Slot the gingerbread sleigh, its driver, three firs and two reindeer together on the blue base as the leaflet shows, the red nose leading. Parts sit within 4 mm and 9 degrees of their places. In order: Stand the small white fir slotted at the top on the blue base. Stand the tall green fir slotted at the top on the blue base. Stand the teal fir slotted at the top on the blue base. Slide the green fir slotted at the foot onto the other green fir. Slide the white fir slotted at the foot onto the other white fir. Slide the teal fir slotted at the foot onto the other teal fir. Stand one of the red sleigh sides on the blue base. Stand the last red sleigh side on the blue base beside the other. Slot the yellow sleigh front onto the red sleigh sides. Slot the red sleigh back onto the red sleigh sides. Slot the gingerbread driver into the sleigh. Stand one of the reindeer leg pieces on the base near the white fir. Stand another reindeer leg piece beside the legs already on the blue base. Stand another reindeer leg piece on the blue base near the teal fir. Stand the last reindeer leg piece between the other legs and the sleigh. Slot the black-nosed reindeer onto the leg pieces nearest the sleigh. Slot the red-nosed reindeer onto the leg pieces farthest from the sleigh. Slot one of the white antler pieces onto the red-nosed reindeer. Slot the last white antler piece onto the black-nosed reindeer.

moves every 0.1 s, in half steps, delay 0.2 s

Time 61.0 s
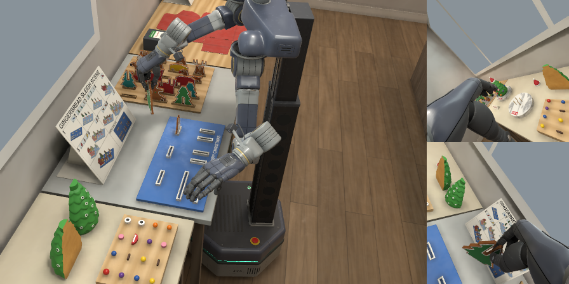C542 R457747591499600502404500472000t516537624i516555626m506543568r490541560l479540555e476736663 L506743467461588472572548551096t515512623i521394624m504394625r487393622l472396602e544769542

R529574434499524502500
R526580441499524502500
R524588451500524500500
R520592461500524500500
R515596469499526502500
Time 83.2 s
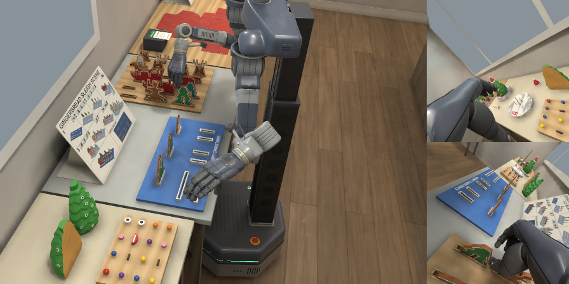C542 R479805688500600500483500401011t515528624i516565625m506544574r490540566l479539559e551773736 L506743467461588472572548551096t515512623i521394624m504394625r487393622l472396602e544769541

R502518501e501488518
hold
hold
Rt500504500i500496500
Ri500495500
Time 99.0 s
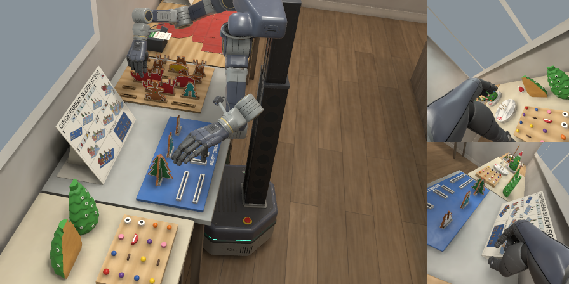C542 R439777674509600500478502403010t516529625i516565626m506544574r490541566l479539560e480753758 L496743501461588473573548549096t515512623i521394624m504394625r487393622l472396602e535769574

R481500606
R481500606501498503500
R481500606e529494540
R481500606501498503500e527488539
R481500606e525490534
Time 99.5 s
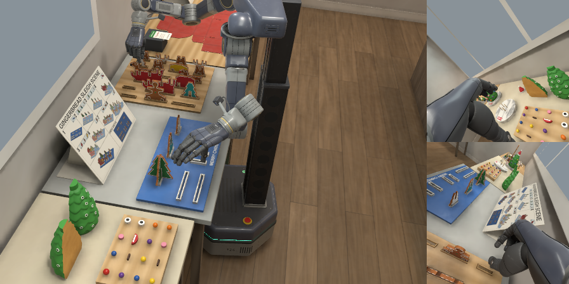C542 R432777705506600500479502402010t516529625i516565626m506544574r490541566l479539560e489754770 L496743501461588473573548549096t515512623i521394624m504394625r487393622l472396602e535769574

R481502606499498502500e520490530
R481506606499498502500e517488526
R479510604501498503500e514486523
R479518604501498503500e511486520
R482524603e508486516
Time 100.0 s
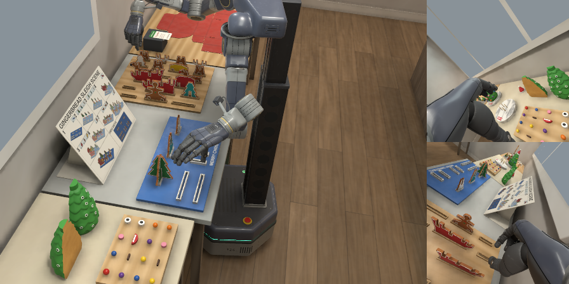C542 R427778731504600500481501402010t516529625i516565626m506544574r490541566l479539560e495752778 L496743501461588473573548549096t515512623i521394624m504394625r487393622l472396602e535769574

R483530601501498503500e506486513
R482540596500498504500e499488508
R484554586e495492502
R486566576501498503500
R490576556501498503500
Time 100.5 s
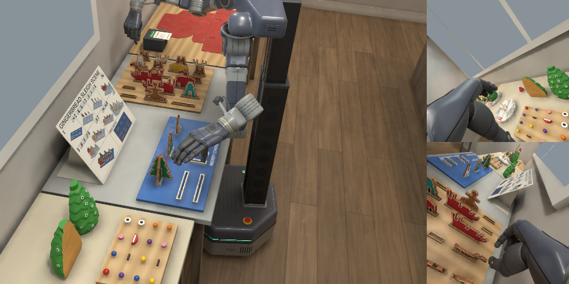C542 R421791760502600500482500402010t516529625i516565626m506544574r490541566l479539560e497749781 L496743501461588473573548549096t515512623i521394624m504394625r487393622l472396602e535769574

R494578536500498504500
R499564519
R501542507
R501520503
hold
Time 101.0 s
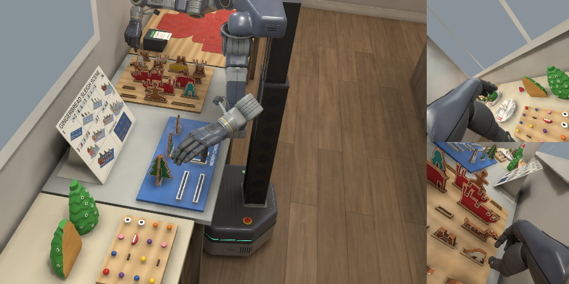C542 R420807767500600499483499401010t516529625i516565626m506544574r490541566l479539560e494750778 L496743501461588473573548549096t515512623i521394624m504394625r487393622l472396602e535769574

R502498501
hold
R502502501
R503516499
R504532500
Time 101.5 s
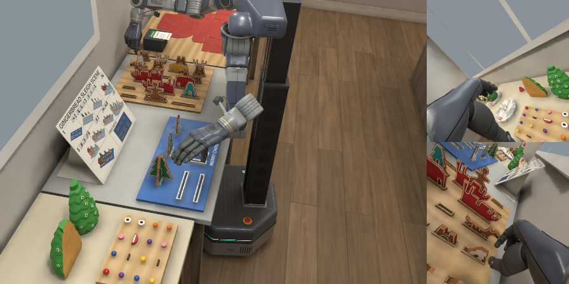C542 R420808767500600500483500401010t516529625i516565626m506544574r490541566l479539560e494751778 L496743501461588473573548549096t515512623i521394624m504394625r487393622l472396602e535769574

R504548502
R502556501
R502552501
R502540501502500501500
R502522501
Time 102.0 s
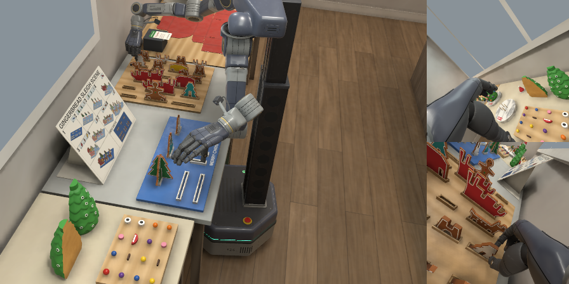C542 R420820767500600500483500401010t516529625i516565626m506544574r490541566l479539560e491753774 L496743501461588473573548549096t515512623i521394624m504394625r487393622l472396602e535769574

hold
hold
Rt499505500i500495500
Ri500494500
Rt499505500i500494500
Rt500505500i500494500
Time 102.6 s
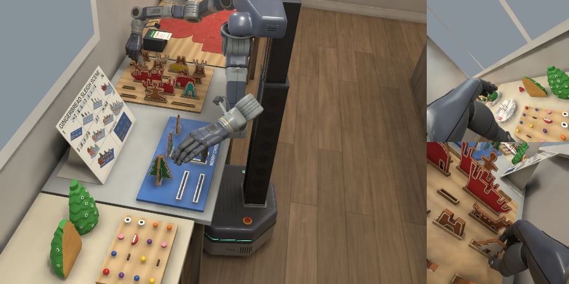C542 R420823767500600500483500401007t515531625i516563626m506544574r490541566l479539560e491753773 L496743501461588473573548549096t515512623i521394624m504394625r487393622l472396602e535769574

Rt500505500i500494500
Rt500505500i501494500
Ri501495500
Rt501504498i501494498m500500499l500500499
R502498501t501505498i501494497m500500497r500500497l500500498
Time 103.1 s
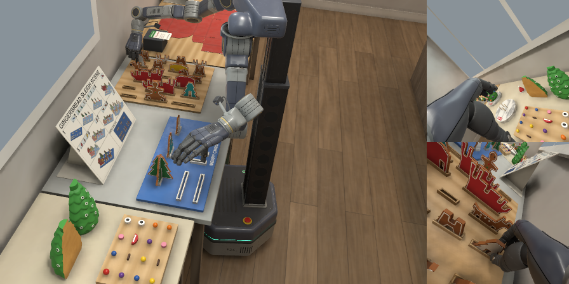C542 R420823767500600500483500401000t515537625i516556627m506544574r490541566l479539560e491753773 L496743501461588473573548549096t515512623i521394624m504394625r487393622l472396602e535769574

R502490501i501496498l501500497
R502478501i500498498m500500497e506492513
R504462502m500500497r499500497l500501498
R504450502
R502452501
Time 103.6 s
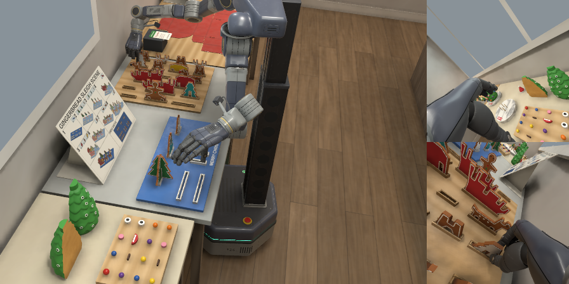C542 R420820767500600501483501401000t515536625i516554626m506544571r491541563l479539557e492752775 L496743501461588473573548549096t515512623i521394624m504394625r487393622l472396602e535769574

R502462501
R502478501
hold
hold
hold
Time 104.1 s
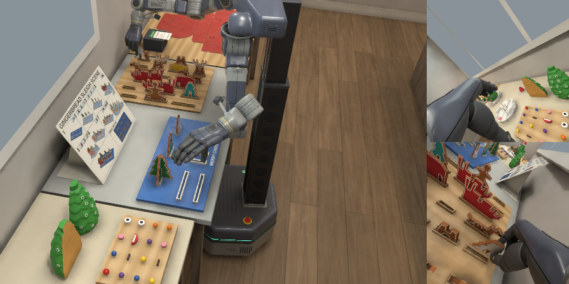C542 R420810767500600500483500401000t515537624i516556625m506544569r490541561l478540556e494751777 L496743501461588473573548549096t515512623i521394624m504394625r487393622l472396602e535769574

hold
hold
R503500499
hold
R503500499
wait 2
R503484499
R504464495
R509442482
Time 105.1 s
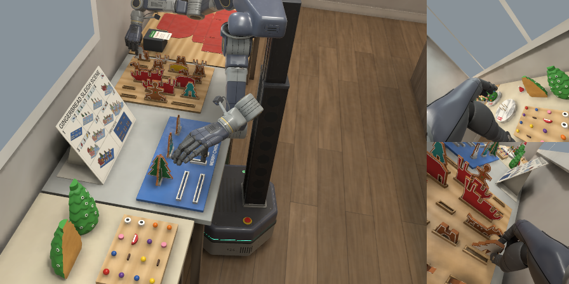C542 R420810767500600500483500401000t515537624i516556625m506544569r490541561l478540556e494751777 L496743501461588473573548549096t515512623i521394624m504394625r487393622l472396602e535769574

R518428466
R528430442e527508513
R535442424501502498500e527514507
R540456413e524522499
R542466407e520524493
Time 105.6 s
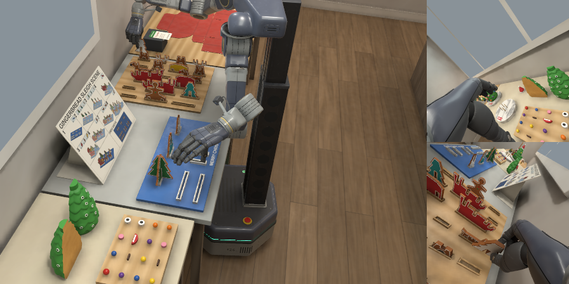C542 R424794757500600501483501401000t515537624i516556625m506544569r490541561l478540556e501753781 L496743501461588473573548549096t515512623i521394624m504394625r487393622l472396602e535769574

R544478403
R545484404501500498500
R545490404
R544494403
R544498401e502520479
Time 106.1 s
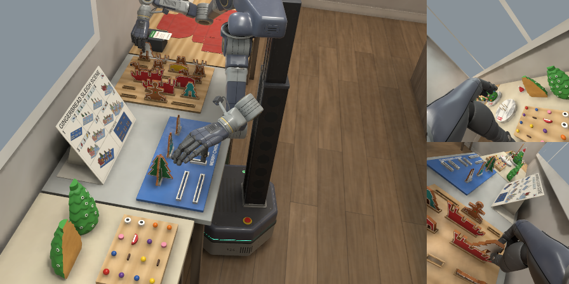C542 R435787731501600502483503402000t515537624i516556625m506544569r490541561l478540556e505760777 L496743501461588473573548549096t515512623i521394624m504394625r487393622l472396602e535769574

R546498402500500500500e496516479
R545498404e491516475
R544500403e485516472
R545500404
R545500404501502498500
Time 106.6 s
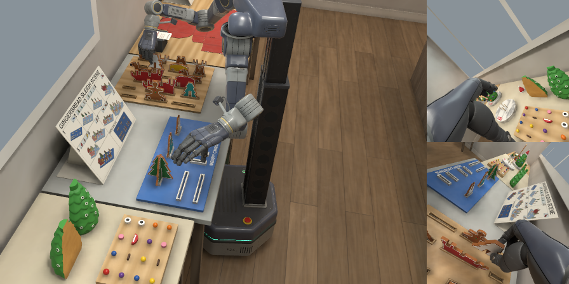C542 R447787704501600503482503402000t515537624i516556625m506544569r490541561l478540556e503765770 L496743501461588473573548549096t515512623i521394624m504394625r487393622l472396602e535769574

R545498404
R544498403
R545500404
R545500404500500500500e459496453
R545500406
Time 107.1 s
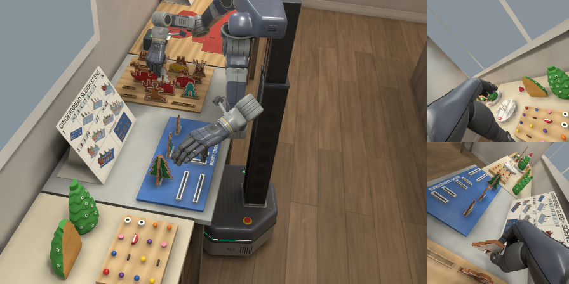C542 R459787677502600504482504402000t515537624i516556625m506544569r490541561l478540556e495767759 L496743501461588473573548549096t515512623i521394624m504394625r487393622l472396602e535769574

R543502405
R545508406
R544516408500502500500
R540528417
R532538431e491500449
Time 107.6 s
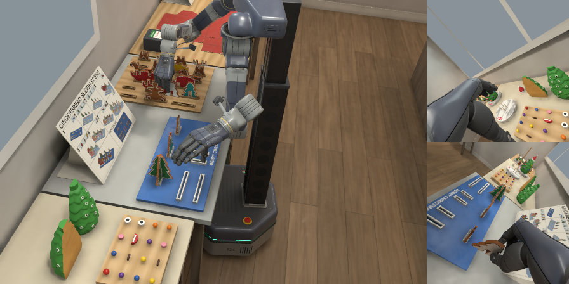C542 R472789647503600505481505402000t515537624i516556625m506544569r490541561l478540556e485766742 L496743501461588473573548549096t515512623i521394624m504394625r487393622l472396602e535769574

R521540459
R509534482
R505520498
R503506503500500500500
hold
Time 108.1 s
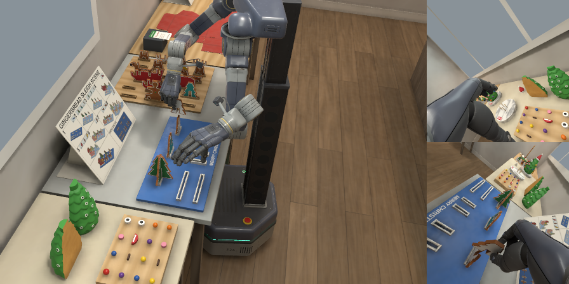C542 R477798637503600505481505402000t515537624i516556625m506544569r490541561l478540556e485767734 L496743501461588473573548549096t515512623i521394624m504394625r487393622l472396602e535769574

hold
hold
hold
hold
R500498504
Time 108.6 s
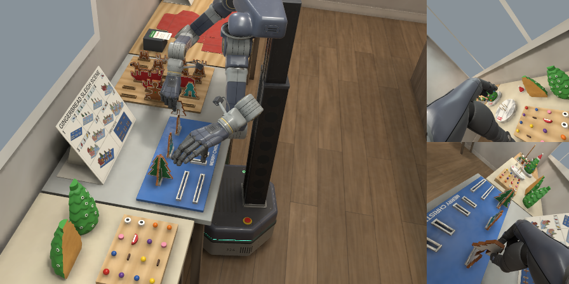C542 R476798637503600505481506402000t515537624i516556625m506544569r490541561l478540556e485767734 L496743501461588473573548549096t515512623i521394624m504394625r487393622l472396602e535769574

hold
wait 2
R502506501
R502514501
R502522501
R503526503
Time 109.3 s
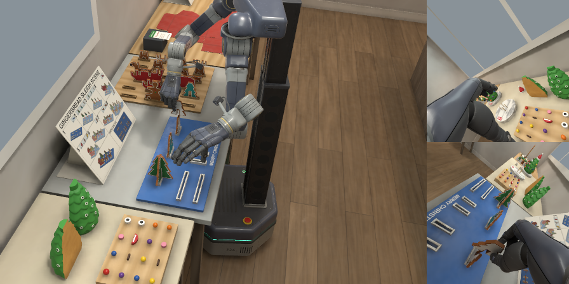C542 R476799637503600505481506402000t515537624i516556625m506544569r490541561l478540556e485768735 L496743501461588473573548549096t515512623i521394624m504394625r487393622l472396602e535769574

R503530503
R501534503
R501530503
R504524502
R504514502
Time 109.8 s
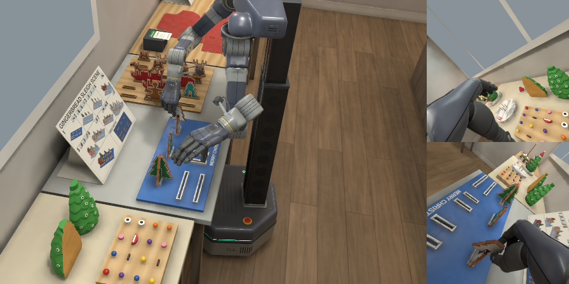C542 R476807637503600505481506402000t515537624i516556625m506544569r490541561l478540556e489771736 L496743501461588473573548549096t515512623i521394624m504394625r487393622l472396602e535769574

hold
R501498503
hold
R501502503
R501518503
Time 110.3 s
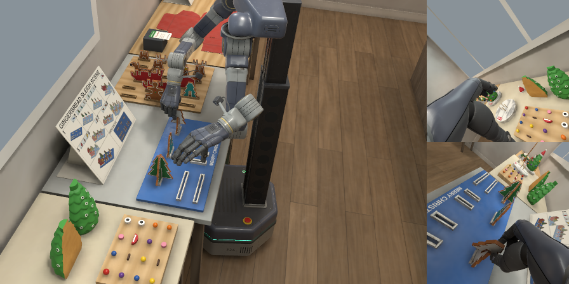C542 R476810637503600505481506402000t515537624i516556625m506544569r490541561l478540556e490771736 L496743501461588473573548549096t515512623i521394624m504394625r487393622l472396602e535769574

R502536501
R502540501
R503536503e504502502
R501520503e499500502
hold
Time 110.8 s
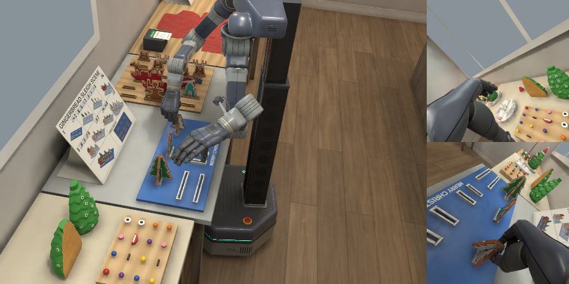C542 R476818637503600505481506402000t515537624i516556625m506544569r490541561l478540556e492773736 L496743501461588473573548549096t515512623i521394624m504394625r487393622l472396602e535769574

hold
hold
Rt500502499i500498499
Rt499500500i500499500
Rt500498500i500501500
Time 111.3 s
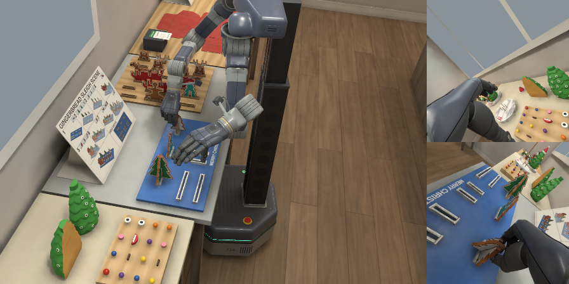C542 R476819637503600505481506402000t515537624i516556625m506544569r490541561l478540556e492773736 L496743501461588473573548549096t515512623i521394624m504394625r487393622l472396602e535769574

Rt500497500i499503500
Rt501496500i500504500
Rt500493500i499508500m500500501r500500501l500500501
Rt500495500m500500502r500500502l500500502
hold
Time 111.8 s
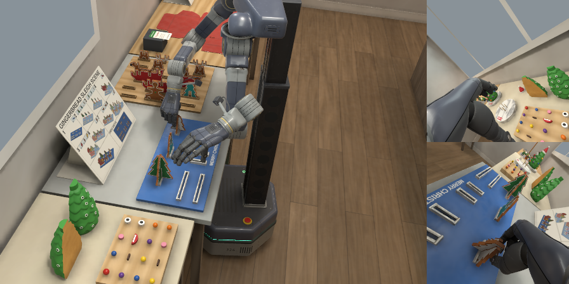C542 R476819637503600505481505402005t515532624i516560626m506544569r490541561l478540556e492773736 L496743501461588473573548549096t515512623i521394624m504394625r487393622l472396602e535769574

Rm500500502r500500502
Rm500500502r500500502l501500501
R502492501m500500502r500500502
R502476501m500500502r500500502l501500501
R502454505
R504432512m500500501l500499501
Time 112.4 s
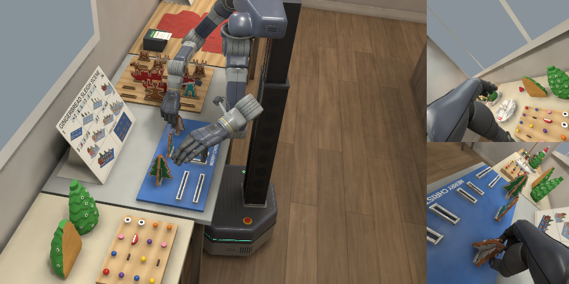C542 R476817637503600505481506402010t515529624i515565626m506544573r490541565l479540558e492773736 L496743501461588473573548549096t515512623i521394624m504394625r487393622l472396602e535769574

R507426531
R512434561499498502500
R515450586497498501500e530506564
R518466600e549510576
R518480604500498500500e565512578
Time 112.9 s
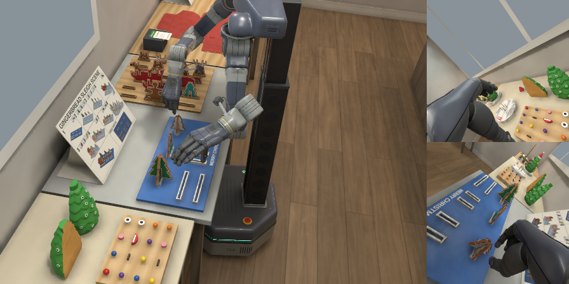C542 R478801646502600504482504402010t515529624i515565626m506544574r490541566l478539559e493772745 L496743501461588473573548549096t515512623i521394624m504394625r487393622l472396602e535769574

R520490605500498500500e577508577
R518496604500498500500e580498580
R518498604500498500500e578482585
R518502604499498502500e578466590
R519506607e584454590
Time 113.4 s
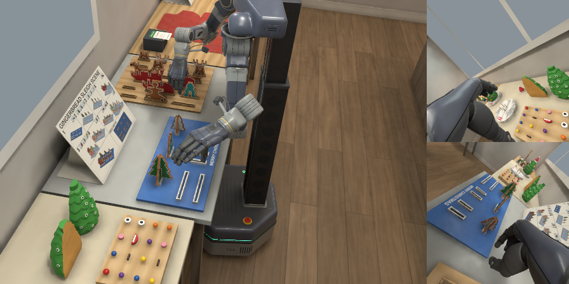C542 R482796674501600502482502402010t515529624i515565626m506544574r490541566l478539559e514772767 L496743501461588473573548549096t515512623i521394624m504394625r487393622l472396602e535768574

R519512603498498499500
R519518592
R515522571
R509526542500500500500
R504522521
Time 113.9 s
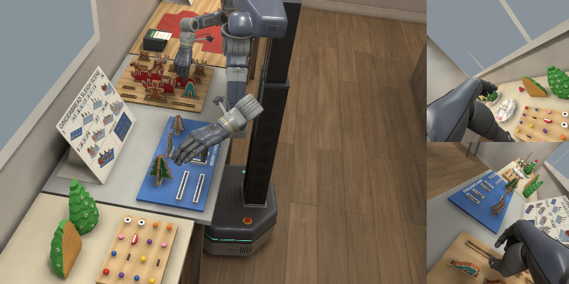C542 R487800701500600500484500401010t515529624i515565626m506544574r490541566l478539559e536759786 L496743501461588473573548549096t515512623i521394624m504394625r487393622l472396602e535769574

hold
R501502503
hold
hold
R501512503
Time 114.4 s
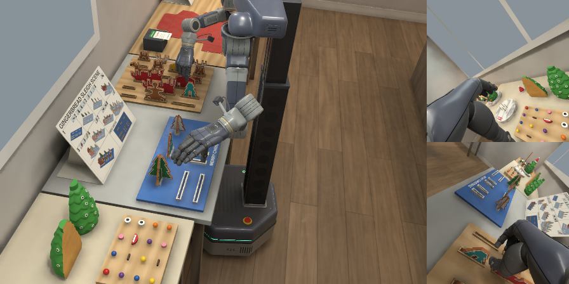C542 R487803704500600500484500401010t515529624i515565626m506544574r490541566l478539559e539757787 L496743501461588473573548549096t515512623i521394624m504394625r487393622l472396602e535769574

R501526503
R502538501
R502544501e502500501
R502540501e495494507
R501530503e490490509
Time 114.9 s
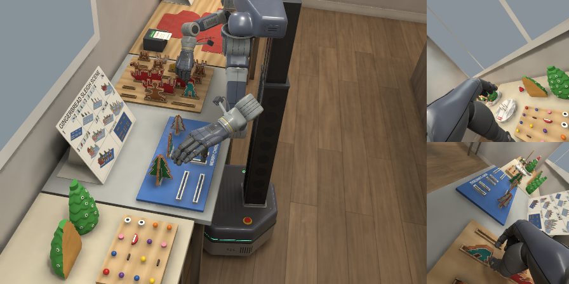C542 R487810704500600500483500401010t515529624i515565626m506544574r490541566l478539559e540757787 L496743501461588473573548549096t515512623i521394624m504394625r487393622l472396602e535769574

R501516503e493492506
Re498496504
hold
Rt500504500i500495500
Rt500505500i500494500
Rt500505500i501494500
